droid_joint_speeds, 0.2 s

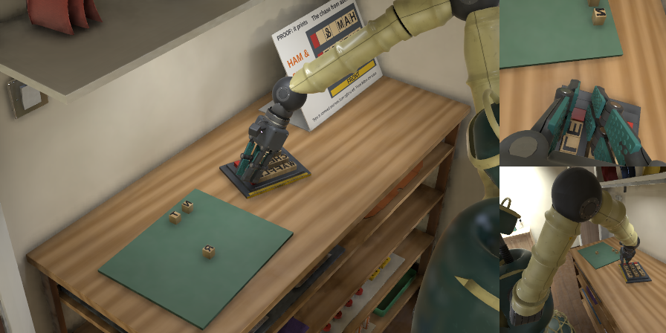R joints 155 23 12 113 2 -30 116, 721 -165 54, 25 44 -86, 87 -49 0, 20. Torso joints 367. Base. Camera -11 1078 1150, 41 -69 -60, -86 -51 0

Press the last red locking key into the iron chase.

[0.01, -0.03, -0.01, 0.01, -0.01, 0.02, 0.00, 0.68, 0.000, 0.000, 0.000, 0.00]
